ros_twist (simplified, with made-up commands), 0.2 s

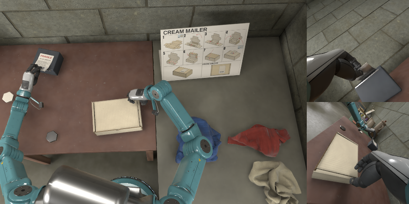R 541 -77 130, 0 0 -100, 22 98 0, 31, tips 15 24 125, 21 70 126, 4 70 126. L 691 443 104, 86 -12 -50, -49 7 -87, 0, tips 16 -43 123, 22 -52 125, 5 -52 125. Base. Camera 123 -182 1384, 32 3 -95, 7 -100 0

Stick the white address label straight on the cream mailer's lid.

right_twist: {linear: {x: 0.000, y: 0.000, z: 0.000}, angular: {x: 0.00, y: 0.00, z: 0.00}}
right_gripper: {position: 0.031}
right_thumb: {thumb_x: 0.000, thumb_y: 0.000, thumb_z: 0.000}
right_index: {index_x: 0.000, index_y: 0.000, index_z: 0.000}
right_middle: {middle_x: 0.000, middle_y: 0.000, middle_z: 0.000}
left_twist: {linear: {x: 0.000, y: 0.000, z: 0.000}, angular: {x: 0.00, y: 0.00, z: 0.00}}
left_gripper: {position: 0.000}
left_thumb: {thumb_x: 0.000, thumb_y: 0.000, thumb_z: 0.000}
left_index: {index_x: 0.000, index_y: 0.000, index_z: 0.000}
left_middle: {middle_x: 0.000, middle_y: 0.000, middle_z: 0.000}
cmd_vel: {linear: {x: 0.000, y: 0.000}, angular: {z: 0.00}}
